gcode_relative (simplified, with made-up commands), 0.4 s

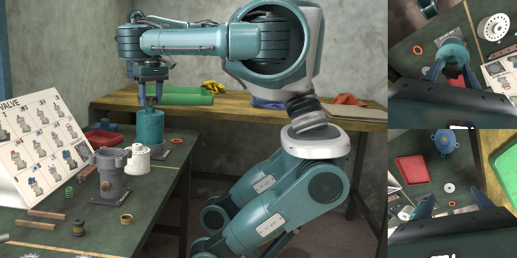R 530 -323 875, 0 0 -100, -14 -99 0, 85. L 403 -96 816, 0 -1 -100, 64 77 -1, 50. Base. Camera 77 1071 1057, 14 -95 -26, -99 -16 5

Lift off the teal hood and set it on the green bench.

T2 G91 G1 X-0.2 Y-0.2 Z-0.4 A0.2 B-0.1 C-13.3 S32.5
